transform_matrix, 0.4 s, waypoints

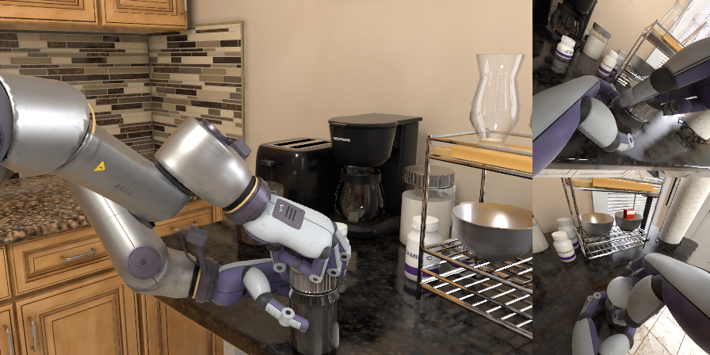R 595 -31 114, 31 37 -88, 75 -66 -1, 30, tips 10 21 136, 26 94 139, 5 41 90, -11 28 71. L 597 -40 57, 47 -82 -34, -87 -49 -3, 63, tips 16 -14 137, 26 -93 138, 5 -94 138, -16 -94 134. Camera 253 -624 413, 41 88 -23, 91 -42 0
right matrix: 0.584 0.752 0.306 0.595 0.657 -0.659 0.366 -0.031 0.477 -0.013 -0.879 0.114; gripper: 0.030; thumb: 0.010 0.021 0.136; index: 0.026 0.094 0.139; middle: 0.005 0.041 0.090; ring: -0.011 0.028 0.071
left matrix: 0.137 -0.873 0.468 0.597 -0.308 -0.487 -0.817 -0.040 0.941 -0.032 -0.336 0.057; gripper: 0.063; thumb: 0.016 -0.014 0.137; index: 0.026 -0.093 0.138; middle: 0.005 -0.094 0.138; ring: -0.016 -0.094 0.134

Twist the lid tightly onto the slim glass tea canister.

right matrix: 0.589 0.749 0.304 0.595 0.649 -0.662 0.374 -0.031 0.481 -0.023 -0.876 0.113; gripper: 0.032; thumb: 0.010 0.019 0.136; index: 0.026 0.096 0.139; middle: 0.005 0.041 0.091
left matrix: 0.156 -0.865 0.477 0.597 -0.296 -0.502 -0.813 -0.040 0.942 -0.015 -0.334 0.055; gripper: 0.048; thumb: 0.020 -0.026 0.136; index: 0.026 -0.085 0.137; middle: 0.005 -0.090 0.138; ring: -0.016 -0.091 0.134
